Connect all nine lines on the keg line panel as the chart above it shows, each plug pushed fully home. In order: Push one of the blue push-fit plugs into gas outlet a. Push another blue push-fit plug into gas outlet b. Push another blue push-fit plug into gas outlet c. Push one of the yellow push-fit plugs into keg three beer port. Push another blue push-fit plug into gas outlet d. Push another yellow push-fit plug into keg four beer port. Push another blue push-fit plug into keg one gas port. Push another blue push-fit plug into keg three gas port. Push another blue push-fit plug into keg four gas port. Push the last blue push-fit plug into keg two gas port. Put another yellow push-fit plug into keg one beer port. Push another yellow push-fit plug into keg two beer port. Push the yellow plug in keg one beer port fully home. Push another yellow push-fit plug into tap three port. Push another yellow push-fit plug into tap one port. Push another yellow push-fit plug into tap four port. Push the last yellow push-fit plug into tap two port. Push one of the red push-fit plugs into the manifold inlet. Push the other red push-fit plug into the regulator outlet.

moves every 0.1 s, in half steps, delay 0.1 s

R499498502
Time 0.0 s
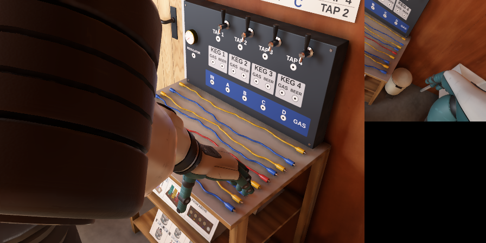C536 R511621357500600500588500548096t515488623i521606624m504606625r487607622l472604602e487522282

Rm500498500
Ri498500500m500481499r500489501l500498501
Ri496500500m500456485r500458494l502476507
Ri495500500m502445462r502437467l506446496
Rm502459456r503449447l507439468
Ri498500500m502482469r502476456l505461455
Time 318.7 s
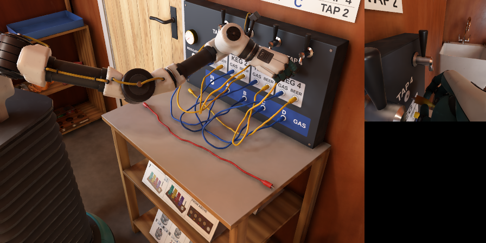C536 R580631486556578529563483425002t517534606i519557608m507545562r490543556l478542551e464623463

R493496498
hold
hold
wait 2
R502494499494508508500t503518489i503482488
R502492501488512516500t503519488
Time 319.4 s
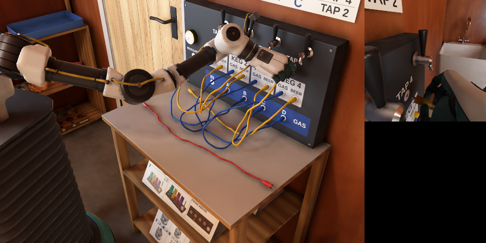C536 R581631485555579527562483424002t517534606i519557608m507545562r490543556l478542551e464622465

R500492508490510516500i504481487
R495494506493504506500
R498496501
R500496500
R503494503
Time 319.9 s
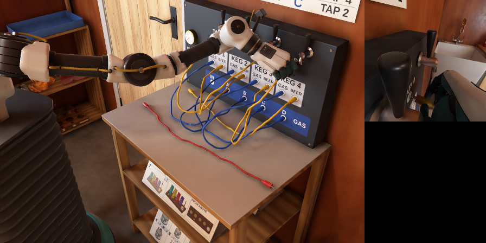C536 R581631486551584521560483422002t518534606i518557608m507545562r490543556l478542551e465615475

R502494506
R497492505501500498500
R495492506505498494500
R498492507507498489500
R499490504511496486500
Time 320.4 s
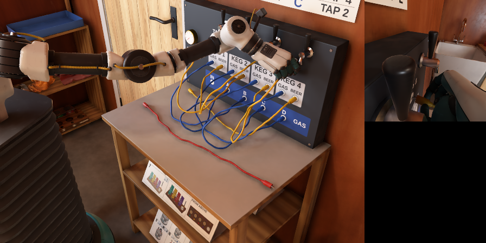C536 R582631488553582523560483422002t516535606i518557608m507545562r490543556l478542551e465614476

R499488504515494479500
R500488506518494476500
R498488507513496481500
hold
R498488507503498497500
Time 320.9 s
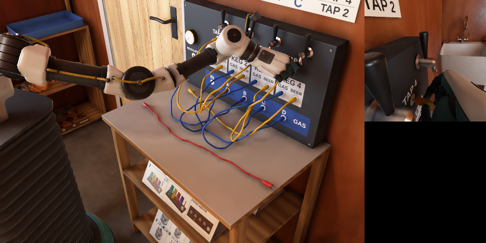C536 R583630488562572531560482422001t515535606i518557608m507545562r490543556l478542551e464622467

hold
hold
R495486512500502500500t506523484i506477482
R494484516496508501500t506524483i506476481
R495484518491508497500
